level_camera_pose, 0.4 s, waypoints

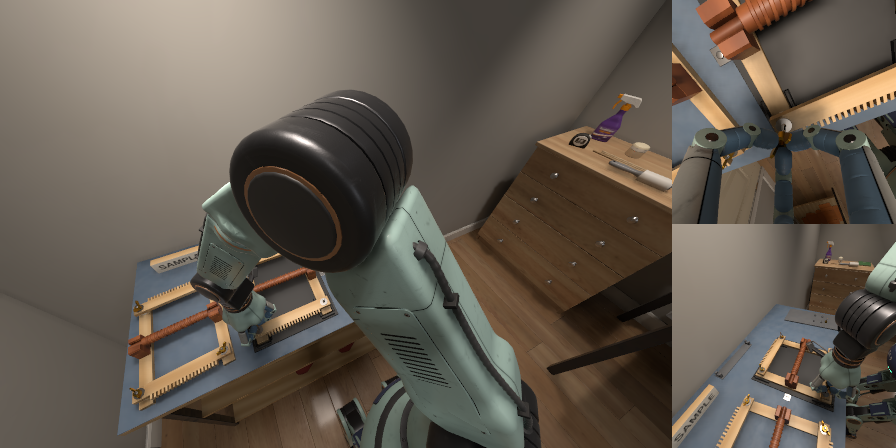R -207 631 216, 0 100 0, 86 0 -50, 8, tips 0 -15 133, 9 6 133, -9 5 132. Base. Camera 710, 0 74 67, 100 0 0
R448658304500600500586500450008t500500500i500500500m500500500 B500500500

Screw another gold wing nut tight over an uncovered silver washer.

R448660304500600500586500449000t500506496i494491493m502498499
